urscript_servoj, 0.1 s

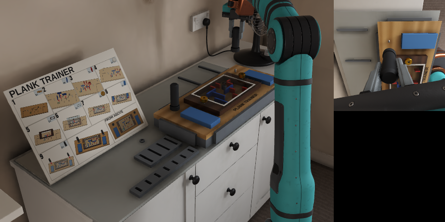R joints 19 12 78 0 90 -146, 735 -230 232, -1 1 -100, -80 -60 0, 29. Camera -563 661 792, 79 -35 -50, -42 -91 -3
servoj([0.3303, 0.2009, 1.3686, 0.0068, 1.5790, -2.5437])
rq_move(188)

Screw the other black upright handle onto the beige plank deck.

servoj([0.3420, 0.2150, 1.4509, -0.0007, 1.4781, -2.5955])
rq_move(255)
